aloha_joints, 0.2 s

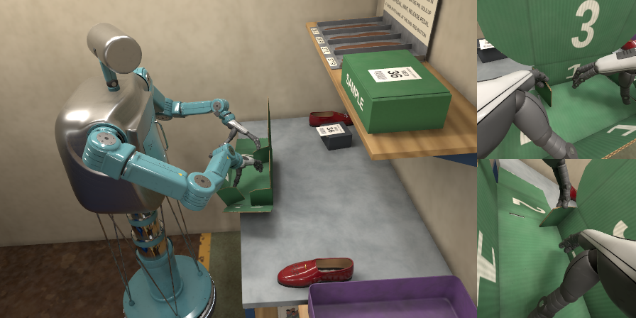R joints 63 11 -93 88 30 -52 51, 451 80 891, 3 3 -100, 75 66 5, 96, tips 15 -24 117, 21 114 120, 4 115 120. L joints 5 39 -7 107 69 -60 20, 423 219 935, -15 -64 -75, -99 12 10, 96, tips 15 36 106, 23 -130 106, 3 -130 109. Torso joints 393. Base. Camera 484 -1147 1901, -4 80 -60, 100 -1 -8
[0.090, 0.681, -0.125, 1.862, 1.205, -1.055, 0.346, 1.00, 0.015, 0.036, 0.106, 0.023, -0.130, 0.106, 0.003, -0.130, 0.109, 1.105, 0.193, -1.618, 1.529, 0.521, -0.904, 0.892, 1.00, 0.015, -0.024, 0.117, 0.021, 0.114, 0.120, 0.004, 0.115, 0.120, 0.393, 0.000, 0.000, 0.000]

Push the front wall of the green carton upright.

[0.103, 0.681, -0.138, 1.848, 1.205, -1.076, 0.358, 1.00, 0.015, 0.036, 0.106, 0.016, -0.123, 0.111, 0.004, -0.130, 0.109, 1.113, 0.239, -1.570, 1.748, 0.431, -1.073, 1.032, 1.00, 0.015, -0.020, 0.119, 0.021, 0.108, 0.123, 0.004, 0.107, 0.125, 0.392, 0.000, 0.000, 0.000]
